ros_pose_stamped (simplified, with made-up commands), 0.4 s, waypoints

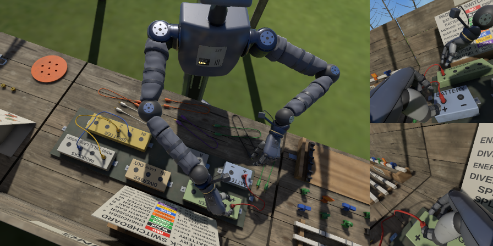R 729 85 117, -3 70 -72, 100 0 -5, 16, tips 15 25 125, 15 69 126, 6 43 74, -10 40 66, -22 39 59. L 542 204 158, 26 -36 -90, -94 12 -32, 16, tips 15 -25 125, 15 -69 125, 6 -43 74, -10 -41 66, -22 -39 59. Base. Camera 812 -189 1081, -43 8 -90, 1 100 9
right_pose: {position: {x: 0.7286, y: 0.0845, z: 0.1169}, orientation: {x: -0.662, y: -0.648, z: -0.250, w: 0.281}}
right_gripper: {position: 0.0158}
right_thumb: {thumb_x: 0.0153, thumb_y: 0.0252, thumb_z: 0.1247}
right_index: {index_x: 0.0154, index_y: 0.0686, index_z: 0.1257}
right_middle: {middle_x: 0.0064, middle_y: 0.0434, middle_z: 0.0739}
right_ring: {ring_x: -0.0096, ring_y: 0.0399, ring_z: 0.0657}
right_little: {little_x: -0.0216, little_y: 0.0395, little_z: 0.0593}
left_pose: {position: {x: 0.5424, y: 0.2038, z: 0.1582}, orientation: {x: 0.622, y: -0.749, z: 0.227, w: 0.017}}
left_gripper: {position: 0.0162}
left_thumb: {thumb_x: 0.0154, thumb_y: -0.0249, thumb_z: 0.1246}
left_index: {index_x: 0.0151, index_y: -0.0690, index_z: 0.1254}
left_middle: {middle_x: 0.0064, middle_y: -0.0432, middle_z: 0.0738}
left_ring: {ring_x: -0.0097, ring_y: -0.0405, ring_z: 0.0662}
left_little: {little_x: -0.0215, little_y: -0.0394, little_z: 0.0592}
base: {forward: 0.0000, left: 0.0000, turn_left: 0.000}

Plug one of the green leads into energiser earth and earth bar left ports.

right_pose: {position: {x: 0.7280, y: 0.0796, z: 0.1297}, orientation: {x: -0.662, y: -0.648, z: -0.250, w: 0.281}}
right_gripper: {position: 0.0156}
right_thumb: {thumb_x: 0.0155, thumb_y: 0.0253, thumb_z: 0.1247}
right_index: {index_x: 0.0150, index_y: 0.0689, index_z: 0.1251}
right_middle: {middle_x: 0.0063, middle_y: 0.0435, middle_z: 0.0742}
right_ring: {ring_x: -0.0096, ring_y: 0.0398, ring_z: 0.0657}
right_little: {little_x: -0.0207, little_y: 0.0395, little_z: 0.0590}
left_pose: {position: {x: 0.5317, y: 0.2133, z: 0.1674}, orientation: {x: 0.463, y: -0.865, z: 0.180, w: -0.065}}
left_gripper: {position: 0.0155}
left_thumb: {thumb_x: 0.0153, thumb_y: -0.0246, thumb_z: 0.1241}
left_index: {index_x: 0.0151, index_y: -0.0691, index_z: 0.1255}
left_middle: {middle_x: 0.0063, middle_y: -0.0429, middle_z: 0.0736}
left_ring: {ring_x: -0.0097, ring_y: -0.0406, ring_z: 0.0660}
left_little: {little_x: -0.0213, little_y: -0.0393, little_z: 0.0589}
base: {forward: -0.0001, left: 0.0000, turn_left: 0.000}
